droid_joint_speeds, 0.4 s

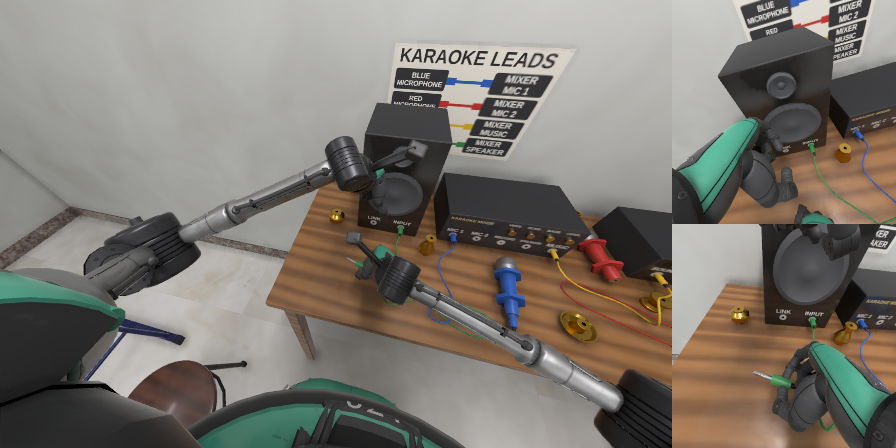R joints 37 30 -72 112 8 -73 106, 418 34 72, 6 47 -88, 94 -33 -11, 3, tips 18 33 106, 19 58 108, 7 44 63, -10 42 56, -22 42 51. L joints 53 31 -57 112 31 -79 79, 508 6 227, 6 -38 -92, -99 -15 0, 15, tips 17 -26 106, 17 -68 108, 7 -44 74, -10 -41 66, -22 -39 59. Torso joints 320. Base. Head 14 45. Camera 102 20 594, 65 17 -74, 24 -97 -1

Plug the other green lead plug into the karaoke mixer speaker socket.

[-0.12, 0.38, 0.36, 0.27, 0.34, -0.26, 0.29, 1.00, 0.002, 0.005, -0.003, 0.001, -0.006, -0.002, 0.000, 0.000, 0.000, 0.000, 0.000, 0.000, 0.000, 0.000, 0.000, 0.00, 0.00, 0.00, 0.00, 0.00, 0.00, 0.00, 0.85, 0.000, 0.000, 0.000, 0.000, 0.000, 0.000, 0.000, 0.000, 0.000, 0.000, 0.000, 0.000, 0.000, 0.000, 0.000, 0.001, 0.000, 0.000, 0.000, 0.00, 0.00]
